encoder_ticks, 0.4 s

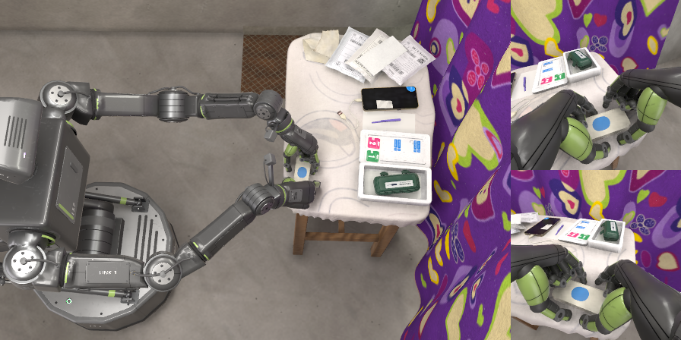R joints 77 1 -70 47 -125 48 -117, 695 90 14, 5 55 -83, 100 -9 0, 39, tips 16 9 125, 15 83 126, 6 44 74, -10 40 66, -21 39 59. L joints 62 13 -22 56 48 -71 16, 692 127 15, -4 -48 -88, -100 9 0, 33, tips 15 -14 124, 16 -80 126, 6 -43 69, -10 -40 60, -22 -41 53. Torso joints 155. Camera 640 -531 1610, -5 38 -92, 100 4 -3
2926,2060,1255,2585,627,2595,721,39,16,9,125,15,83,126,6,44,74,-10,40,66,-21,39,59,2753,2200,1795,2683,2593,1235,2230,33,15,-14,124,16,-80,126,6,-43,69,-10,-40,60,-22,-41,53,155

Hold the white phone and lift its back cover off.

2923,2056,1253,2577,626,2591,719,37,14,11,124,15,83,125,6,44,75,-10,40,66,-21,39,60,2749,2198,1795,2675,2593,1243,2224,34,15,-13,124,15,-80,126,6,-43,70,-10,-41,62,-22,-40,56,154
